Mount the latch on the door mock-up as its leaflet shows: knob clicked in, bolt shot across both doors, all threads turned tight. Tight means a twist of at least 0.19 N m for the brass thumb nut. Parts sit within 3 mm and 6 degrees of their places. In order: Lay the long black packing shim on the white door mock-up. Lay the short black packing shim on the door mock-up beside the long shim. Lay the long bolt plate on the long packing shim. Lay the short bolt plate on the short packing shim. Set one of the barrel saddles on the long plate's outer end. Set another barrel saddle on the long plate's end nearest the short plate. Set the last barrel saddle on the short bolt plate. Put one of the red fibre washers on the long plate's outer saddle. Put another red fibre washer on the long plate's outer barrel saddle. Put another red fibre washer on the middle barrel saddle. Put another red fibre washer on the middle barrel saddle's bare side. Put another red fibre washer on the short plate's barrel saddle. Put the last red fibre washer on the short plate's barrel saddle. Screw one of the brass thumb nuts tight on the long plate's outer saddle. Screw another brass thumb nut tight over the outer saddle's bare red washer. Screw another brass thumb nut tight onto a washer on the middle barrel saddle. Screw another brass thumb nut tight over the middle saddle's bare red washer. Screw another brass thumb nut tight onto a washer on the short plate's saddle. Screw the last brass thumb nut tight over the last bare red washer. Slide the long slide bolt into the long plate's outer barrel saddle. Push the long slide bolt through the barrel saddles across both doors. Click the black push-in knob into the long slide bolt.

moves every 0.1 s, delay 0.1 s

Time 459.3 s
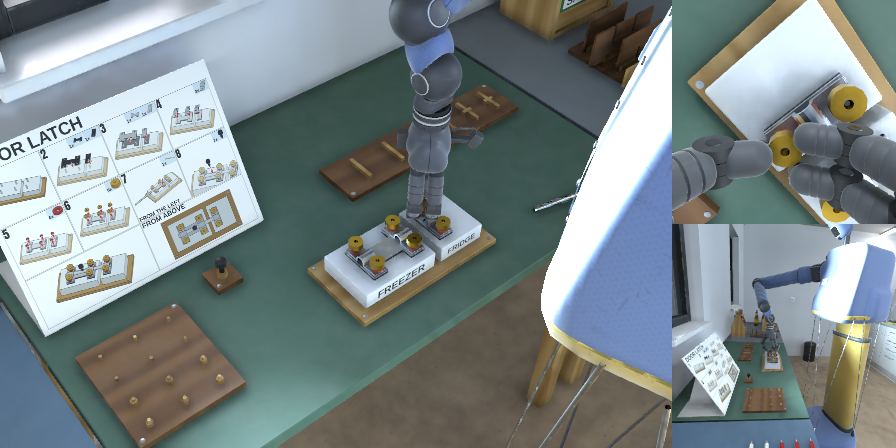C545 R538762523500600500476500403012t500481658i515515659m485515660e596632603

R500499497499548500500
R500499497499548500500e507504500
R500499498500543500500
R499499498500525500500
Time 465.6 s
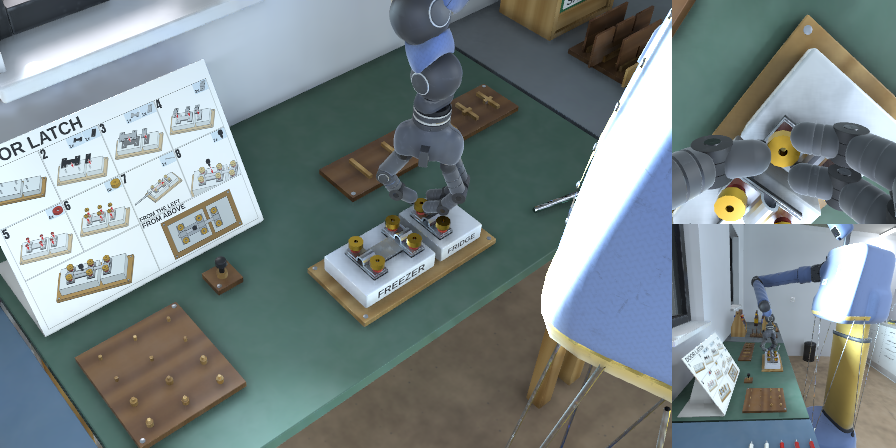C545 R538761523499600500592500460011t500480659i515514661m485514661e594628603

R500499499500523500500t500519488i500483490m500482490
hold
hold
R500499499500504500500e502497501
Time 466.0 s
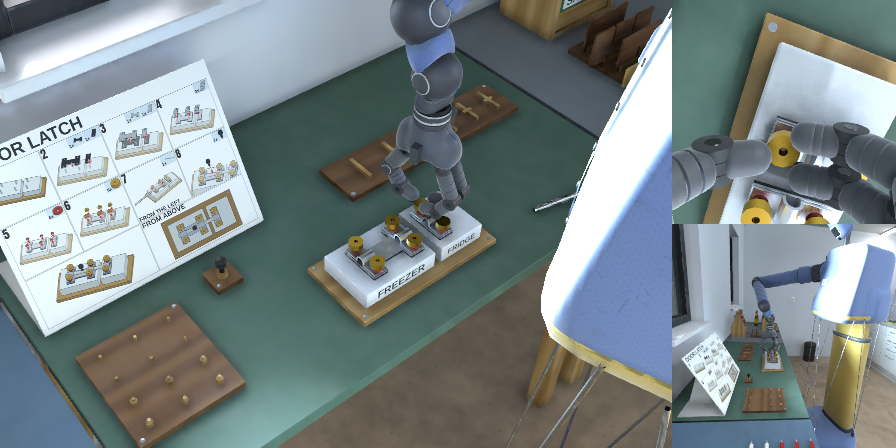C545 R538761523499600500582500443011t500480659i515514661m485514661e595629603

R500499499500521499500e502499501
R500499499500538499500
R500500499500547500500
R500500499500550500500e509505502
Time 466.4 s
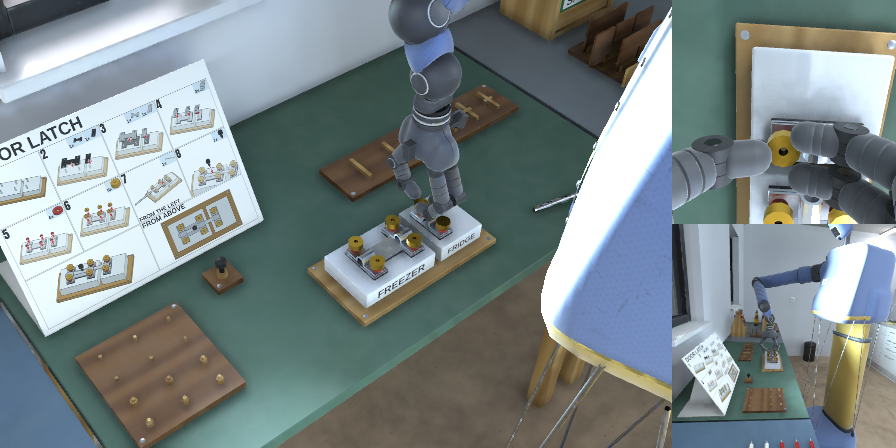C545 R538761523500600500548500412011t500480659i515514661m485514661e596631603

R500499499500538500500
R500499499500518500500
hold
hold
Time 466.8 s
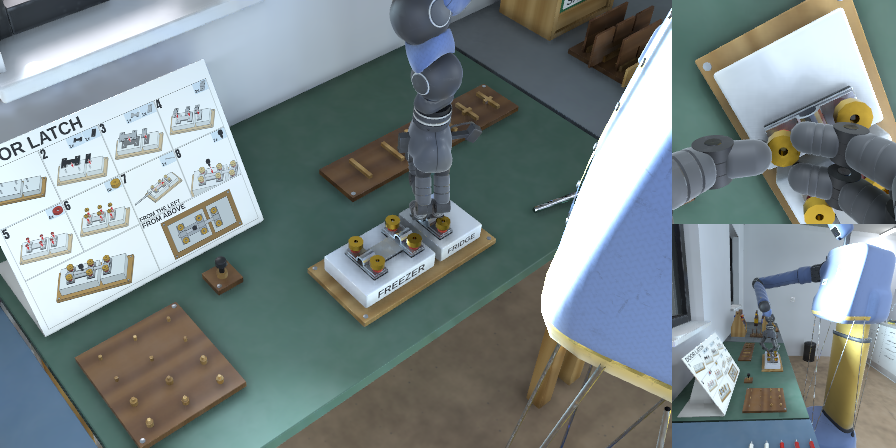C545 R538761523499600500515500401011t500480659i515514661m485514661e596631603

R500500499500520499500
R500500499500540499500e505504501
R500500499500549500500
R500500499500550500500e508505501
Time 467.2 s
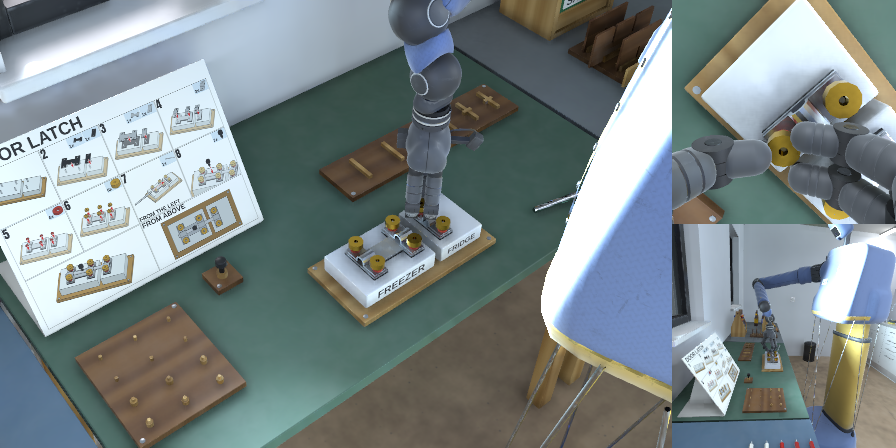C545 R538761523500600500470500405011t500480659i515514661m485514661e597633602

R500499499499537500500
R501499499500518500500
hold
hold
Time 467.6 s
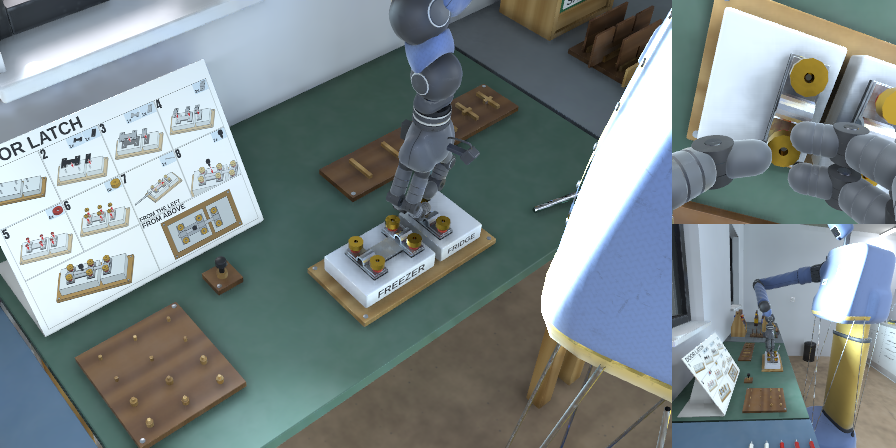C545 R538761523499600500440500420011t500480659i515514661m485514661e598634602

R500500499500503500500
R501500499499520500500
R501500499499538500500e507501501
R501500499500548499500
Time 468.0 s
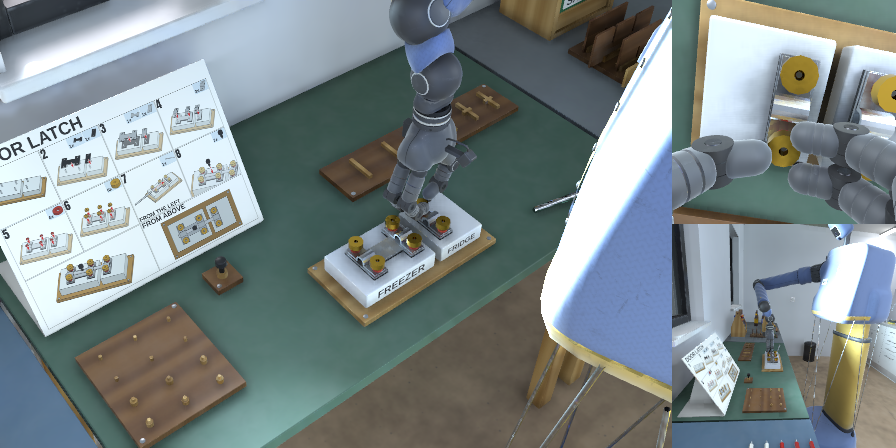C545 R538761523499600500420499440011t500480659i515514661m485514661e599634602

R501500499500550499500
R501500499500537500500
R501499499500518500500
hold
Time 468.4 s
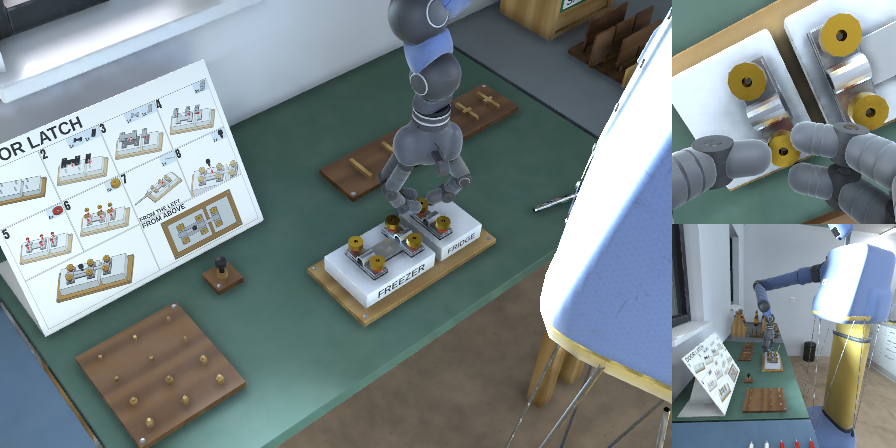C545 R538761523500600500401500487011t500480659i515514661m485514661e599636602

hold
R501500499500503500500
R501500499500520500500e505500501
R501500499500538500500
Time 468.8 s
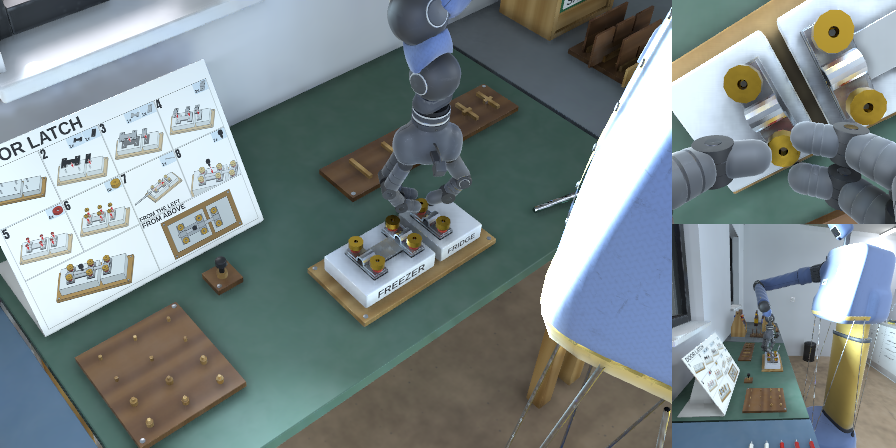C545 R538761523500600500400500499011t500480659i515514661m485514661e599636602

R501500499500547500500
R501500499499550500500e509504500
R501500499499538500500
R501499499500518500500
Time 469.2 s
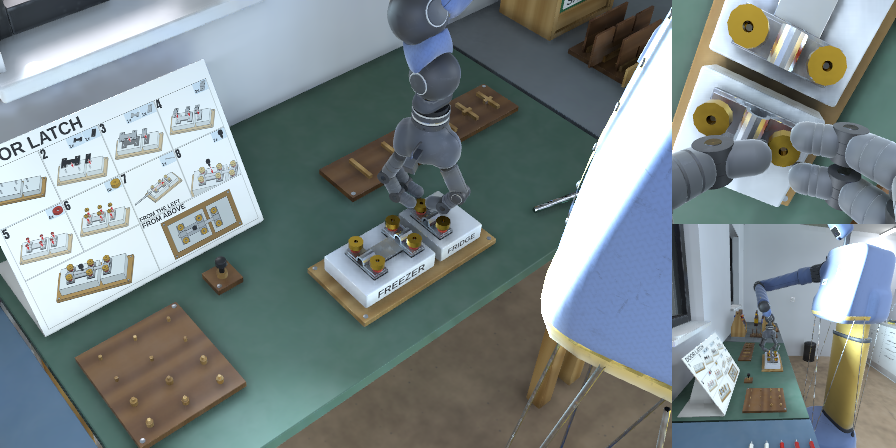C545 R538761523500600499419500559011t500480659i515514661m485514661e601638602

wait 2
Rt500514492i500488493m500487493
Rt500504498i500496498m500496498
Rt500499500i500501500m500501500
Rt500497500i500503500m500502500
Rt500496500i500504500m500504500
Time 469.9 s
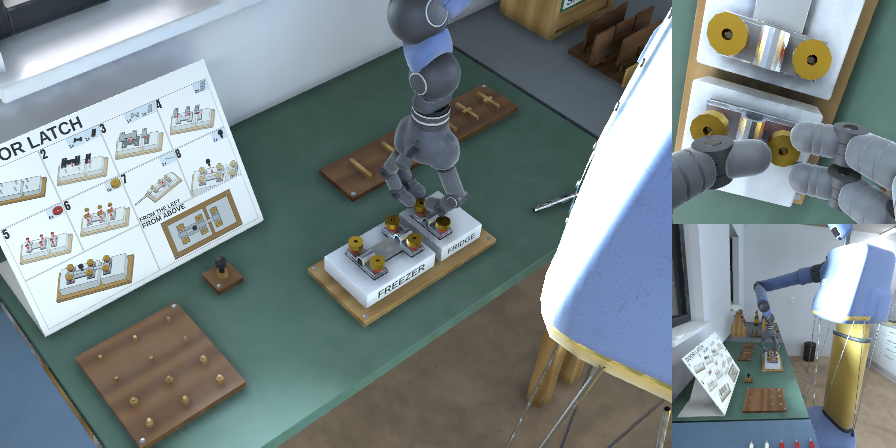C545 R538761523500600500422500562012t500480659i515514661m485514661e601638602

Rt500495500i500506500m500506500
Rt500498500i500506500m500506500
R500499498t500500499i500504499m500504499
Rt500502500
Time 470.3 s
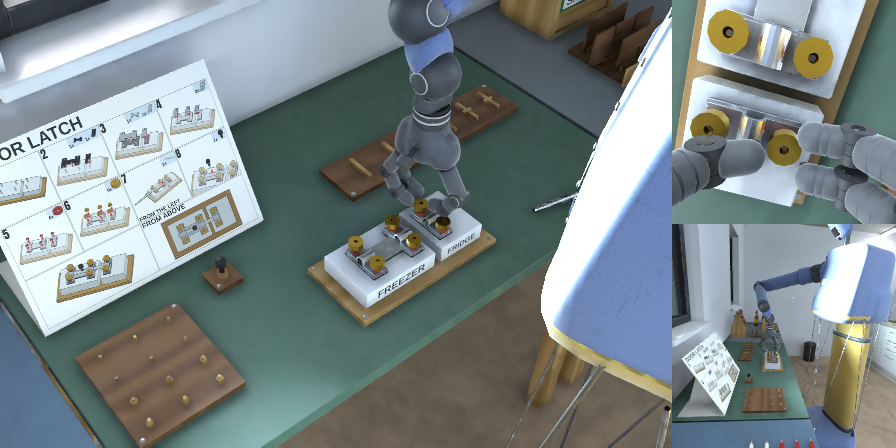C545 R538762523500600500422500562022t500475659i515520661m485520661e601638602

hold
hold
hold
R501499499500481500500
R500499499500461500500
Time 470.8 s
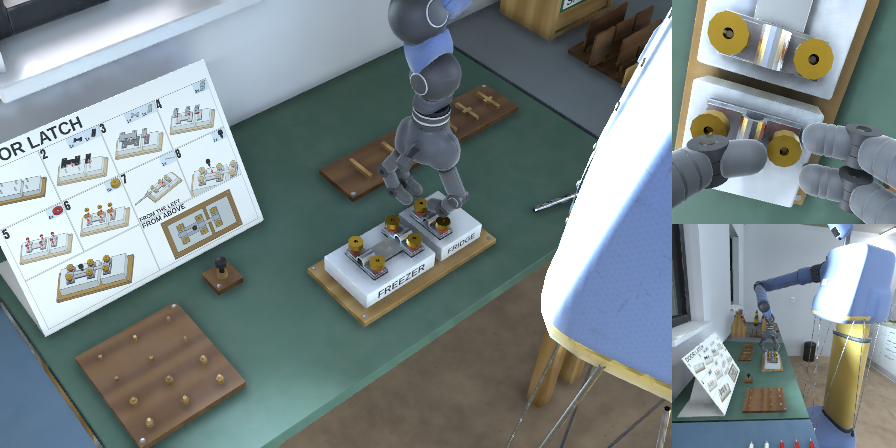C545 R538762523500600500416500554021t500477659i515521660m485521660e601638602

R500498499500452501500e501494501
R500498498501452501500
R501498499501452500500
R501499498500452500500e501495501
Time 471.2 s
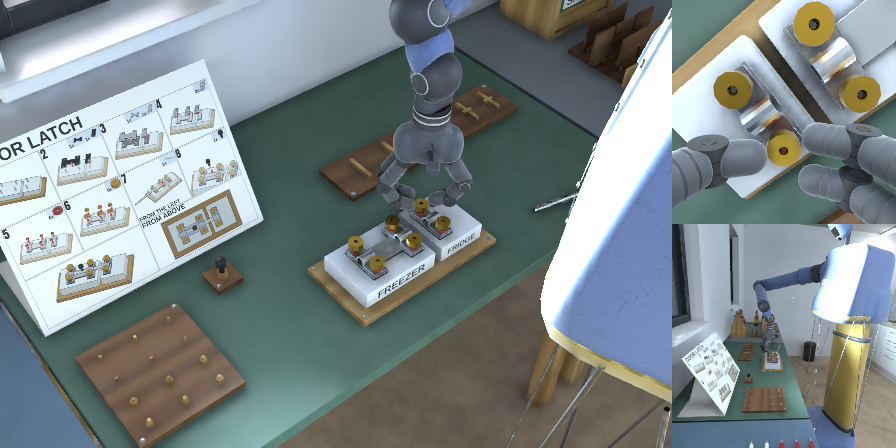C545 R538762523500600500401500487021t500477659i515521660m485521660e599636602

R500499499500452500500
R500499499500452500500
R500499499501452500500e499494502
R500499498501451501500
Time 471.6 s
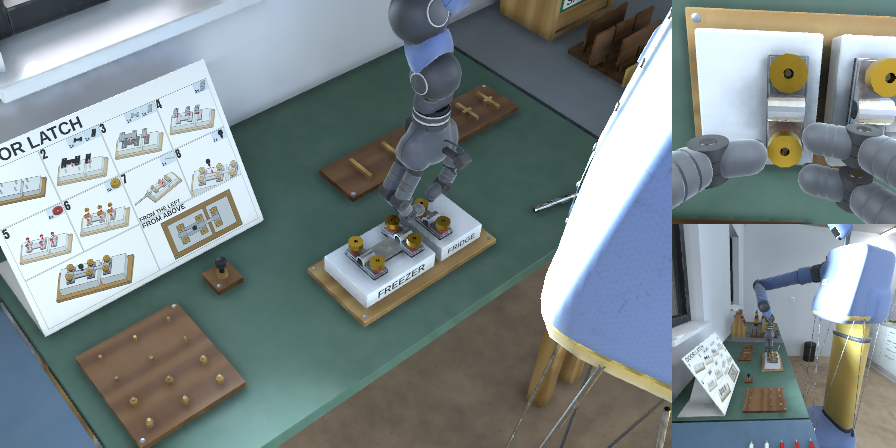C545 R538762523500600500433500426021t500477659i515521660m485521660e598634602

R500498498500452500500
R501499498500452500500e500494501
R500499499500452500500
R500498499501452500500
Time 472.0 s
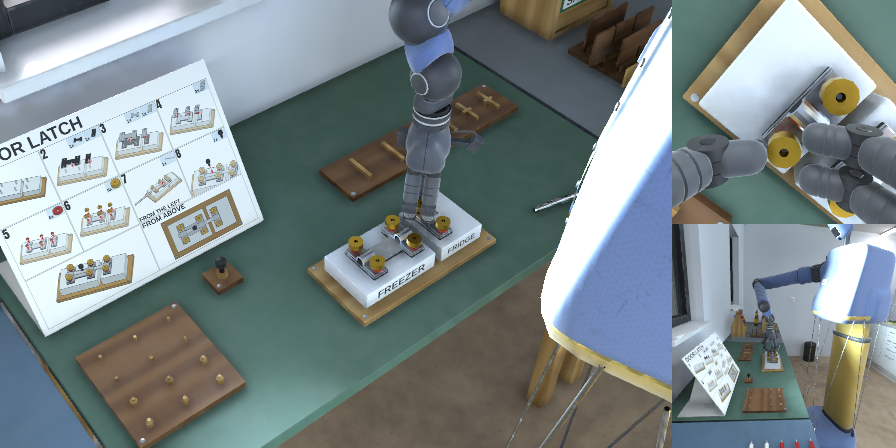C545 R538762523500600499497499400021t500477659i515521660m485521660e596632603

R501499499501452500500e498494501
R501499498500452501500
R500498499500452501500t500501500i500499500m500499500
R500498499500452500500t500503498i500498499m500498499e499495500
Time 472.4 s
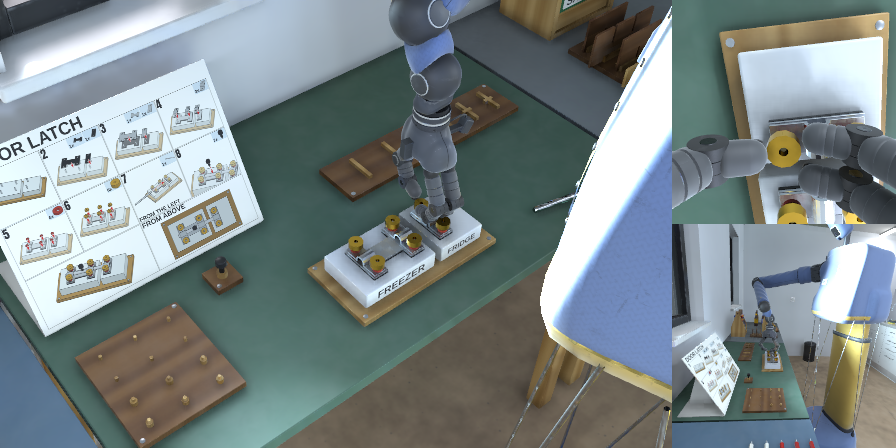C545 R538762523499600500563500422021t500477659i515521660m485521660e596630603

R500499499501452500500t500501500i500499500m500499500
R500499498501452500500t500503499i500498499m500498499e497494501
R501499498500455500500t500502500i500497500m500497500
R501498498500471500500t500501500i500495500m500495500
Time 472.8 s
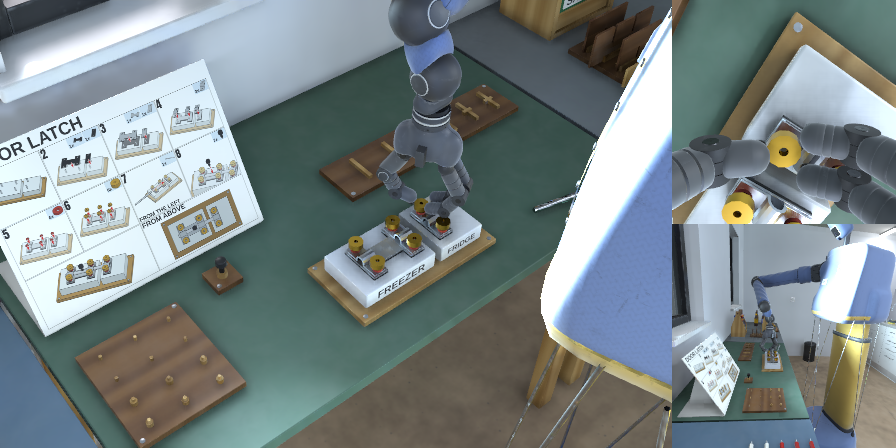C545 R538762523500600500598500480017t500479658i515519660m485519660e593628603

R501499498500489500500t500499500
Ri500495500m500496500
R500499498500500500500i500495500m500495500
R500498499i500495500
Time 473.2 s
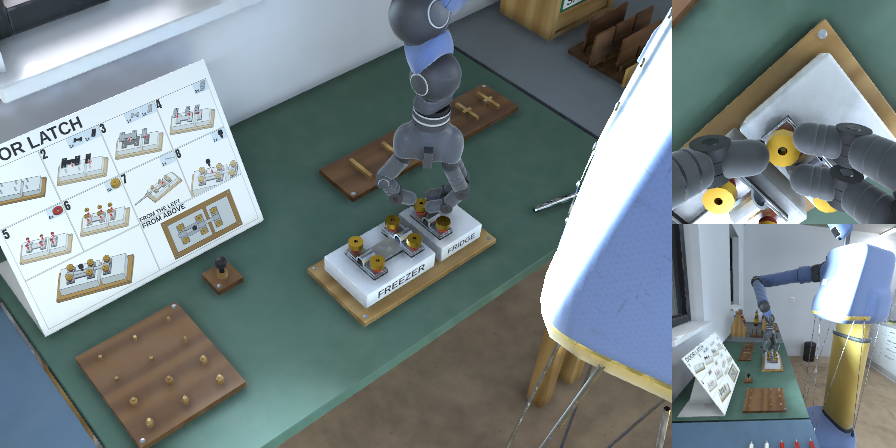C545 R538762523500600500599500490013t500478659i515514660m485514660e593628603

R500498499500503500500i500501500m500495500
R499499499500517500500t500505498i500497498m500498498e504500501
R499499499500532500500t500512494i500492495m500492495
R499499499500540500500t500518490i500486492m500487492
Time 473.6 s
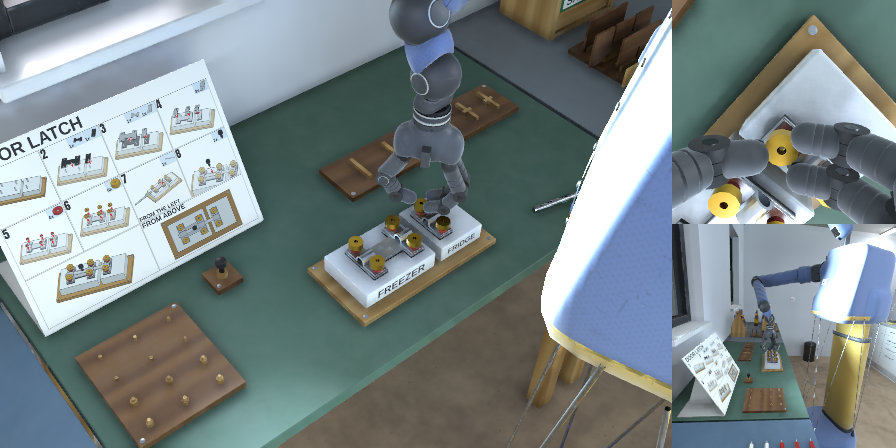C545 R538762523500600499594500467012t500479659i515514660m485513660e594628603

R500499499500538500500t500519489i500484491m500485491e507503501
R500499499501524500500t500520488i500483490m500483490
R500499499501509500500
hold
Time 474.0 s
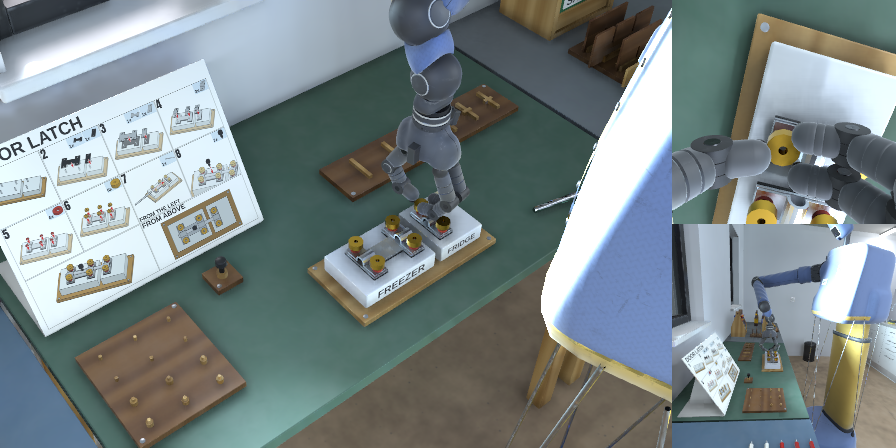C545 R538762523500600500576500436012t500480659i515514661m485514661e594629603

Ri500483490
R501499499500503500500
R501499499499520500500
R501499499499538500500
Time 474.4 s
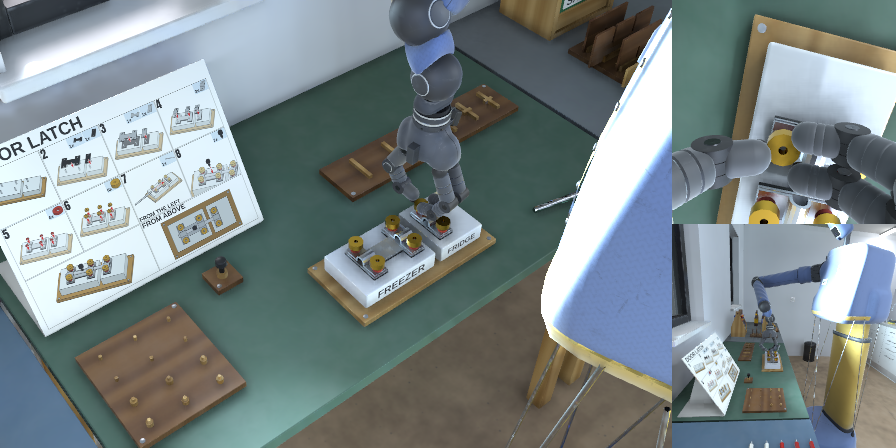C545 R538762523499600500568500427012t500480659i515514661m485514661e595629603

R501499499500548499500t500518489i500484491m500484490e506506500
R501499499500550499500t500520488i500483490m500483489
R501499499500538500500e507503501
R501499499500517500500
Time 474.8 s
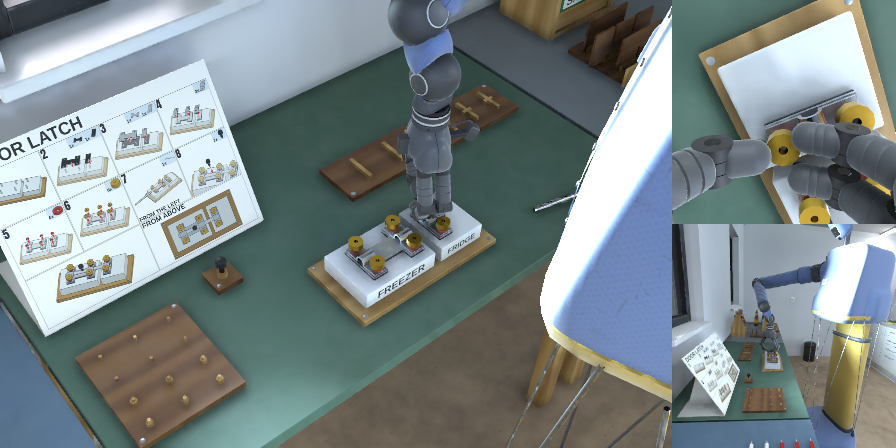C545 R538762523500600500510500401012t500480659i515514661m485514661e596632603

R501499499500504500500
hold
hold
R501499499500512500500
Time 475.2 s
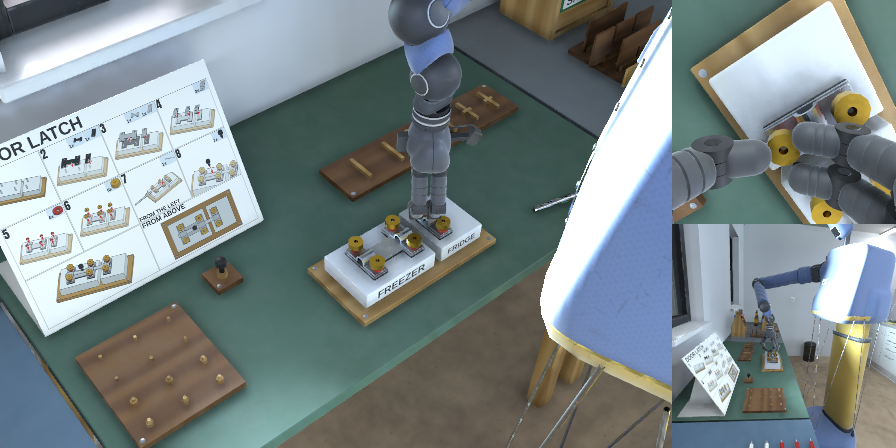C545 R538762523500600500506500400012t500480659i515514661m485514661e596632603

R501499499500531500500
R501500499499545500500e509503501
R501500498499549500500
R501499498500543500500
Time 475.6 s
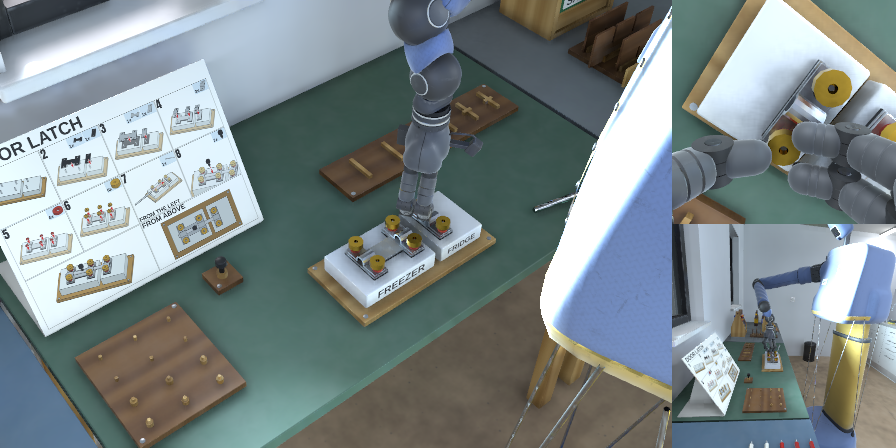C545 R538762523500600500452500412012t500480659i515514661m485514661e597633602

R501499498500526500500
hold
hold
R501499498500519500500e505501501
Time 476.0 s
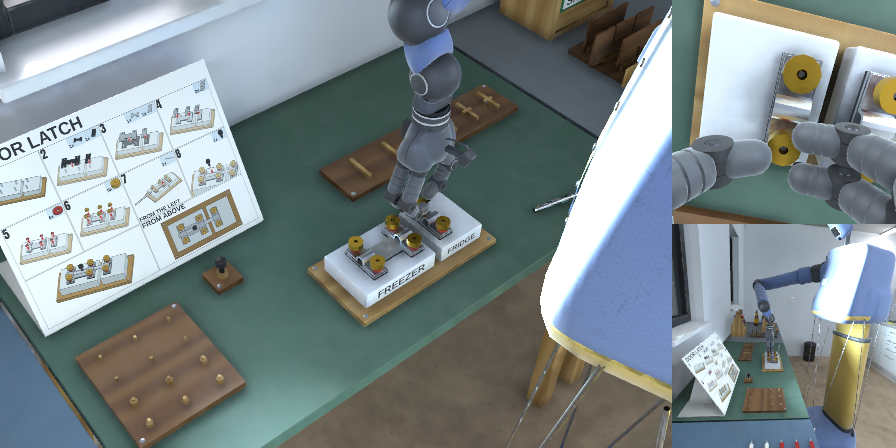C545 R538762523500600500433500426012t500480659i515514661m485514661e598634602

R501500498499540500500
R501500498499549500500e508504500
R502499498500549500500
R501499498500537500500
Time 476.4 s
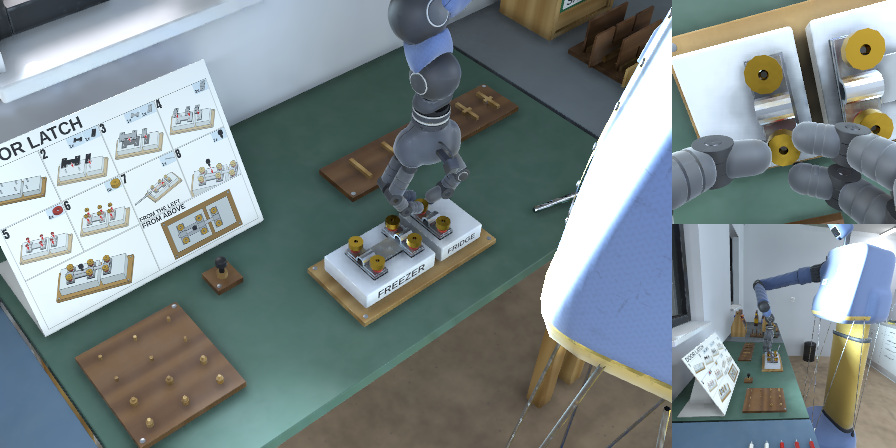C545 R538762523500600500402500481012t500480659i515515661m485514661e599636602

R501499498500518500500
hold
Rt500516491i500485492m500485491
hold
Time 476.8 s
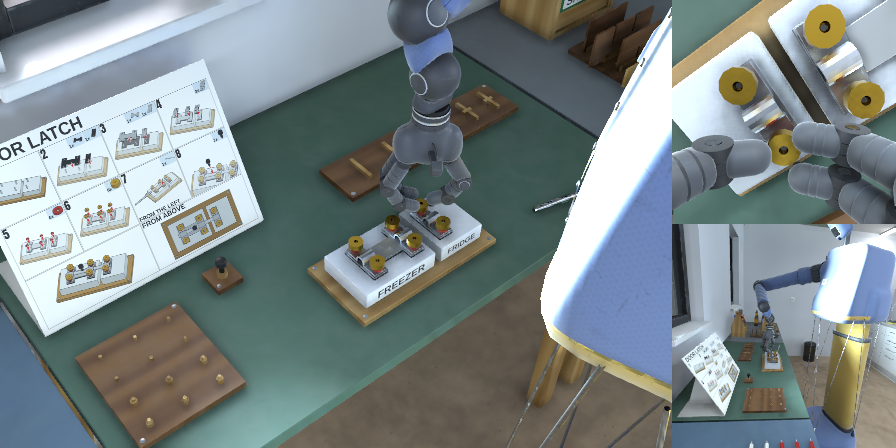C545 R538762523500600500400500497011t500480659i515514661m485514661e599637602

Rt500518489i500483491m500483490
Rt500519488i500483490m500482489
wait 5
Rt500517489i500484491m500484490
Rt500508496i500493497m500492496
Rt500499500i500501500m500501500
Rt500498500i500502500m500502500
Rt500497500i500504500m500504500
Rt500495500i500505500m500505500
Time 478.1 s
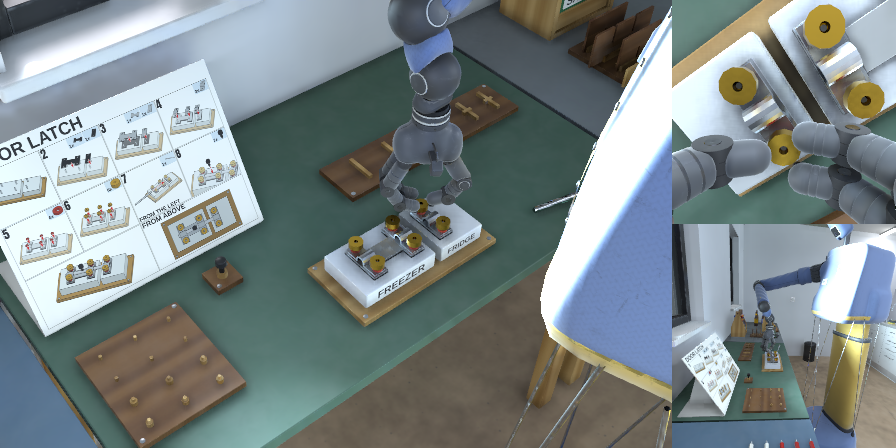C545 R538762523500600500400500496013t500479659i515515661m485515661e600637602

Rt500497500i500506500m500506500
R500499498t500499499i500504499m500504499
Rt500501499
hold
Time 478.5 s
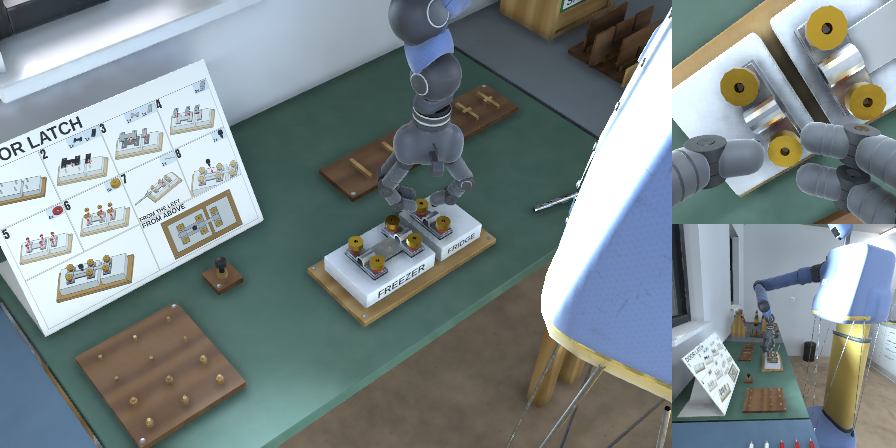C545 R538762523500600500400500496022t500476659i515521661m485521661e600637602

Rt500501500
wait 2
R500499499500480500500e501496501
R500499499500460500500
R500498499500452501500
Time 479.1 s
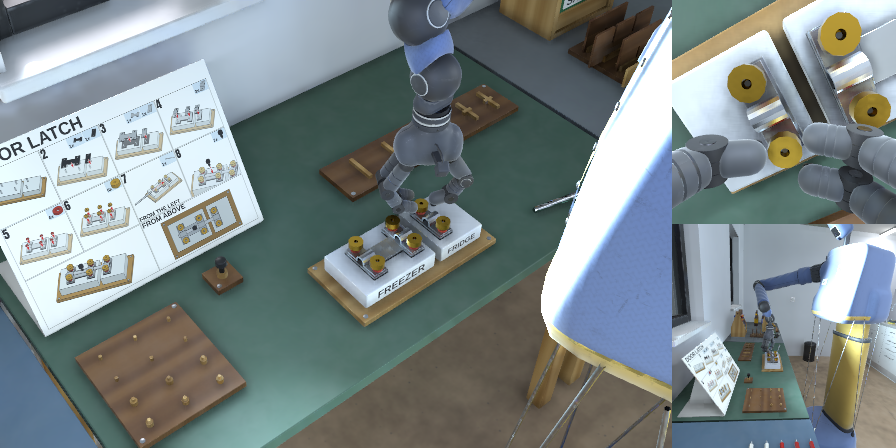C545 R538762523500600500405500469022t500477659i515521660m485521660e599636602

R500498498500452501500e501494501
R501499499501451500500
R500499499501451500500
R500499498500451500500e500495501
